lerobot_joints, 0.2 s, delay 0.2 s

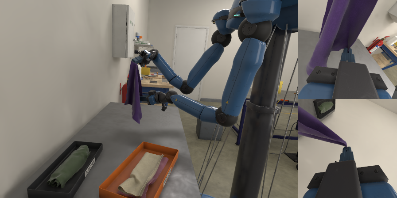R joints 16 23 113 73 -89 -166, 593 -139 408, 47 86 -19, -40 40 82, 2. L joints -42 2 98 -20 -24 38, 537 -153 178, 81 -54 -22, -47 -83 30, 2. Torso joints 756. Base. Camera 414 1003 469, 7 -97 -24, -100 -8 5
{"right_j1.pos": 15.8, "right_j2.pos": 23.0, "right_j3.pos": 112.5, "right_j4.pos": 73.4, "right_j5.pos": -89.4, "right_j6.pos": -166.1, "right_grip.pos": 2, "left_j1.pos": -41.9, "left_j2.pos": 2.3, "left_j3.pos": 97.7, "left_j4.pos": -19.9, "left_j5.pos": -24.3, "left_j6.pos": 38.0, "left_grip.pos": 2, "t1.pos": 755.8, "forward.pos": 0.0, "left.pos": 0.0, "turn_left.pos": 0.0}

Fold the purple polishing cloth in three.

{"right_j1.pos": 15.5, "right_j2.pos": 22.3, "right_j3.pos": 114.4, "right_j4.pos": 70.6, "right_j5.pos": -88.6, "right_j6.pos": -162.6, "right_grip.pos": 0, "left_j1.pos": -39.4, "left_j2.pos": 1.2, "left_j3.pos": 100.4, "left_j4.pos": -9.1, "left_j5.pos": -26.0, "left_j6.pos": 22.1, "left_grip.pos": 0, "t1.pos": 755.9, "forward.pos": 0.0, "left.pos": 0.2, "turn_left.pos": 0.0}
